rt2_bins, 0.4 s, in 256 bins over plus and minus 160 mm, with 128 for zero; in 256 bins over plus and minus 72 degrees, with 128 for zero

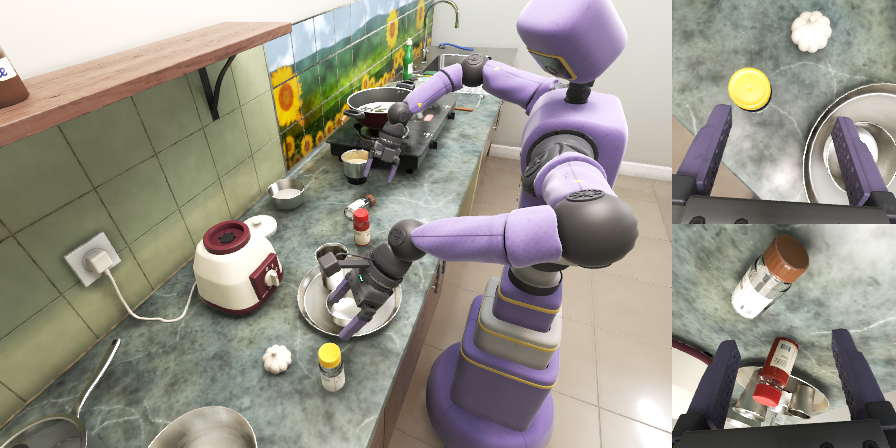R 459 -60 115, 20 36 -91, -85 -40 -34, 62. L 324 456 159, 50 40 -77, 63 -77 0, 68. Camera 129 785 654, 39 -68 -62, -89 -45 -7

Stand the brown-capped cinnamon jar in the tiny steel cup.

0 139 131 103 140 151 76 23 127 152 123 128 128 143 1
